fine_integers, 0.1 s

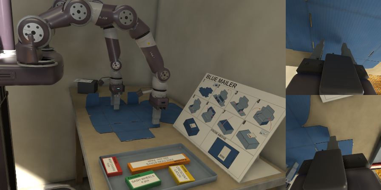R 535 -227 841, -2 1 -100, 0 -100 -1, 0. L 413 37 832, -1 0 -100, 0 -100 0, 58. Base. Camera 119 -1038 1235, 37 88 -29, 93 -37 8
53537,-22713,84132,-31333,9,249,0,41290,3693,83230,-31382,51,107,5792,0,0,0

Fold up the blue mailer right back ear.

54200,-23612,81926,-31326,2,128,0,41303,2171,81993,-31428,60,-7,5792,1,-5,-1
